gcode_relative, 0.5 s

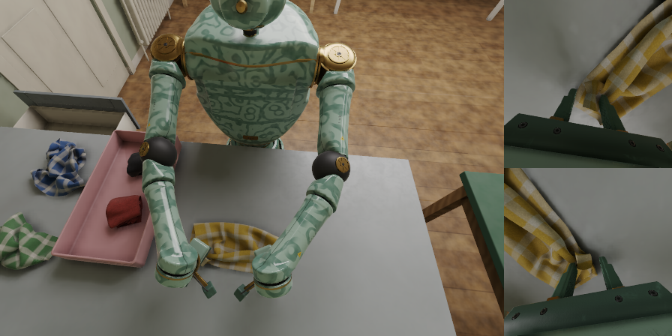R 627 -99 32, -19 -2 -98, 88 -44 -16, 42. L 624 108 32, -19 2 -98, -88 -45 16, 43. Base. Camera 731 76 764, -51 -6 -86, -11 99 -1

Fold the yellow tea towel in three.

T1 G91 G1 X-4.1 Y-4.4 Z27.5 A-1.7 B-3.8 C-13.0 S46.2
T2 G91 G1 X-3.3 Y4.2 Z27.8 A1.6 B-3.7 C13.1 S45.9
